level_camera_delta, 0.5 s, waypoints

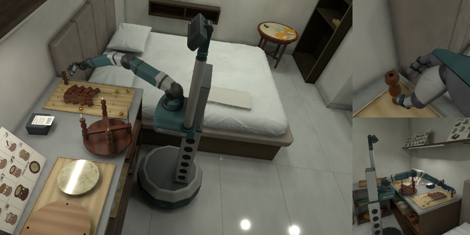R -676 1165 1542, -64 73 -24, -36 0 93, 50, tips 15 14 124, 24 79 126, 6 79 126. Base. Camera 2048, 8 71 70, 99 -11 0

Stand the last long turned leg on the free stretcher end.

R468537488500497501501t500500500i500500500m500500500 B500500500
